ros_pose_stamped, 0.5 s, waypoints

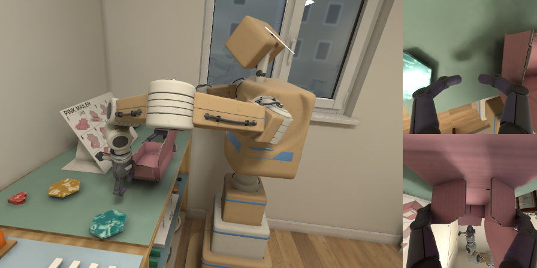R 451 -93 56, 3 83 -55, -100 3 0, 126, tips 0 -75 145, 0 87 137. L 457 253 75, 7 -28 -96, -5 -96 28, 29, tips 0 23 130, 0 -22 131. Base. Camera 181 822 530, 5 -93 -37, -99 -9 8
right_pose: {position: {x: 0.4506, y: -0.0929, z: 0.0555}, orientation: {x: -0.613, y: 0.633, z: 0.327, w: 0.342}}
right_gripper: {position: 0.1261}
right_thumb: {thumb_x: 0.0000, thumb_y: -0.0747, thumb_z: 0.1445}
right_index: {index_x: 0.0000, index_y: 0.0872, index_z: 0.1371}
left_pose: {position: {x: 0.4565, y: 0.2533, z: 0.0748}, orientation: {x: 0.989, y: -0.019, z: 0.040, w: 0.142}}
left_gripper: {position: 0.0287}
left_thumb: {thumb_x: 0.0000, thumb_y: 0.0230, thumb_z: 0.1301}
left_index: {index_x: 0.0000, index_y: -0.0223, index_z: 0.1307}
base: {forward: 0.0000, left: 0.0000, turn_left: 0.000}

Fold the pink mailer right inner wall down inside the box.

right_pose: {position: {x: 0.4500, y: -0.0925, z: 0.0543}, orientation: {x: -0.613, y: 0.632, z: 0.329, w: 0.341}}
right_thumb: {thumb_x: 0.0000, thumb_y: -0.0631, thumb_z: 0.1483}
right_index: {index_x: 0.0000, index_y: 0.0729, index_z: 0.1441}
left_pose: {position: {x: 0.4547, y: 0.1986, z: 0.0672}, orientation: {x: 0.981, y: -0.021, z: 0.042, w: 0.188}}
left_gripper: {position: 0.0285}
left_thumb: {thumb_x: 0.0000, thumb_y: 0.0224, thumb_z: 0.1303}
left_index: {index_x: 0.0000, index_y: -0.0225, index_z: 0.1308}
